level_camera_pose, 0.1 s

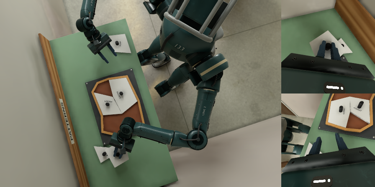R -144 1057 312, 50 67 -55, -74 -1 -67, 46. L -101 1069 -187, -27 64 -72, -94 0 35, 18. Base. Camera 1154, 1 99 11, 100 -1 0
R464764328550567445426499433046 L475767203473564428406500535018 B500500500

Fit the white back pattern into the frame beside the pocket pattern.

R465765341547568444424499435046 L474767206462564433413500550000
